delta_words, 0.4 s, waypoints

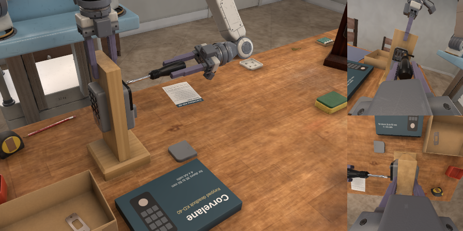R -165 365 667, 0 100 0, -85 0 -53, 35. L -10 423 780, -86 1 -52, -48 -38 79, 33. Camera 649, 0 60 80, 100 1 0

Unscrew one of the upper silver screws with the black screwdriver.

R right 2 down 6 away 1 cw 1 close 10 L down 3 near 5 tipaway 58 tipleft 35 close 10
